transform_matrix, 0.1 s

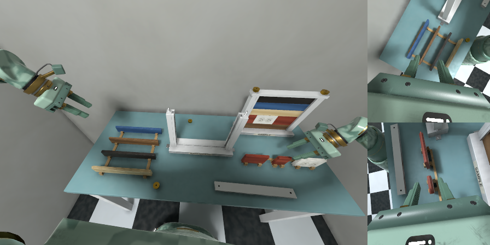R 471 -450 128, -3 57 -82, 100 6 0, 45. L 454 433 305, 24 -42 -87, -94 -34 -9, 45. Base. Camera 140 9 625, 67 8 -74, 12 -99 0
right matrix: -0.048 0.998 -0.031 0.471 0.817 0.057 0.574 -0.450 0.575 0.003 -0.818 0.128; gripper: 0.045
left matrix: 0.256 -0.937 0.240 0.454 -0.841 -0.338 -0.422 0.433 0.476 -0.094 -0.874 0.305; gripper: 0.045
base: 0.000 0.000 0.000

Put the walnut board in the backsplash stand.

right matrix: -0.048 0.998 -0.031 0.471 0.817 0.057 0.573 -0.450 0.574 0.002 -0.819 0.128
left matrix: 0.245 -0.939 0.240 0.435 -0.818 -0.333 -0.469 0.435 0.521 -0.081 -0.850 0.309
